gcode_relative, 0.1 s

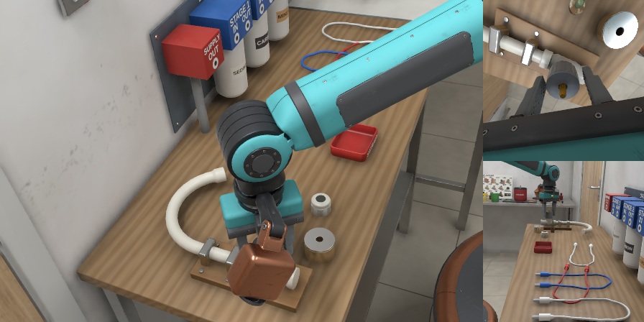R 451 480 84, 0 0 -100, -66 -75 0, 56. Camera 104 885 755, 50 -55 -67, -80 -59 -11

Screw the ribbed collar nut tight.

G91 G1 X-0.3 Y-0.1 Z-0.4 A0.0 B0.2 C0.1 S56.1
